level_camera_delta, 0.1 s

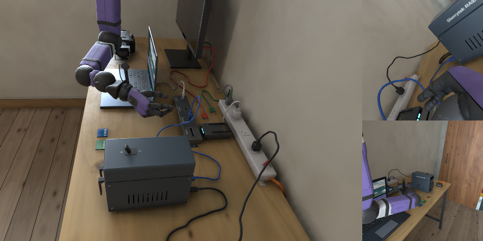R 10 481 687, 94 16 30, 29 12 -95, 51, tips 12 10 122, 22 78 124, 4 73 123, -8 26 69, -18 28 64. Base. Camera 595, 8 63 78, 99 -12 0

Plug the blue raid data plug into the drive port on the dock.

done
